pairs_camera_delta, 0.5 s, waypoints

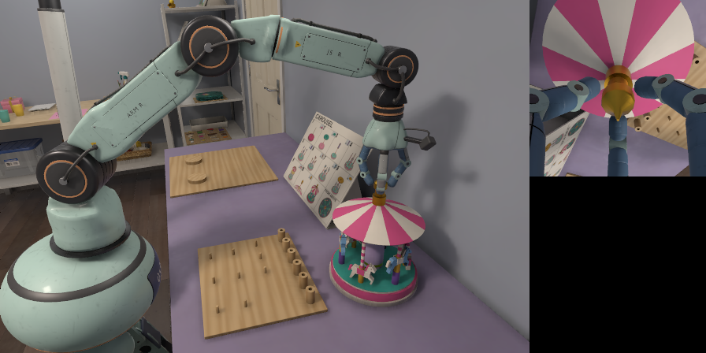R 261 14 765, 5 90 43, -98 13 -16, 36, tips 0 -26 147, 23 12 146, -22 13 147. Base. Camera 616, -5 -90 -42

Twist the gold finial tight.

rotation rx=-2.2 ry=-35.8 rz=-16.7 grip=+1 thumb thumb_x=+0 thumb_y=+0 thumb_z=+0 index index_x=+0 index_y=+0 index_z=+0 middle middle_x=-1 middle_y=+0 middle_z=+0
